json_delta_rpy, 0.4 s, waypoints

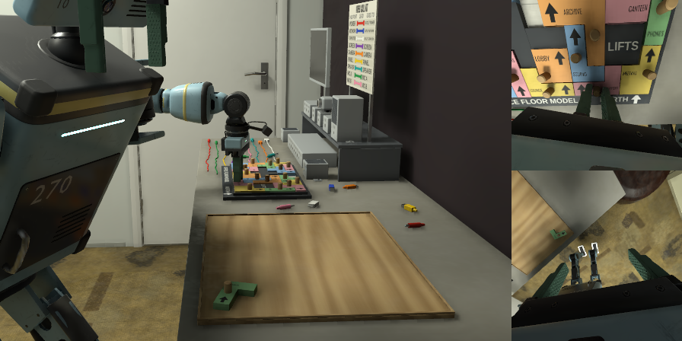R 411 -232 414, 0 0 -100, 0 -100 0, 110. L 163 634 40, 1 1 -100, 19 -98 -1, 18. Base. Camera 789 -777 444, -36 90 -24, 93 38 0

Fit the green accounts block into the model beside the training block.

{"right": {"position": {"x": 0.0, "y": -0.1, "z": 0.1}}, "left": {"position": {"x": 31.9, "y": -28.3, "z": 55.0}, "rotation": {"roll": -0.1, "pitch": 0.2, "yaw": -5.3}, "grip": 0.29}, "base": {"forward": -0.1, "left": 0.2, "turn_left": 0.0}}
